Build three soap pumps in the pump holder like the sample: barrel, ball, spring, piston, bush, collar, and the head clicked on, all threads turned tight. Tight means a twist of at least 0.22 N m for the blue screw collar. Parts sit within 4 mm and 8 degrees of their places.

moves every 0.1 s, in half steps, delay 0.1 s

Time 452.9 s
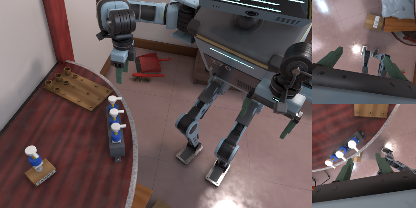C544 R482645431500600499521501598060e461614502 L589629368499600500422499563110e658590336

hold
hold
hold
hold
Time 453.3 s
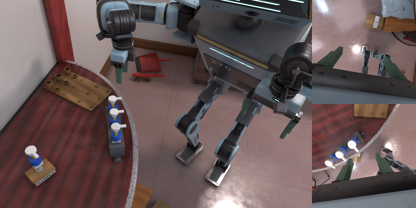C544 R482645432500600499521501598060e461614502 L589629368499600500422499563110e658590336

hold
hold
hold
hold
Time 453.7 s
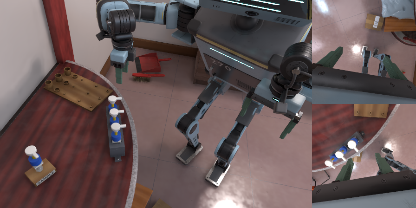C544 R482645432500600499521501598060e461614502 L589629368499600500422499563110e658590336

done
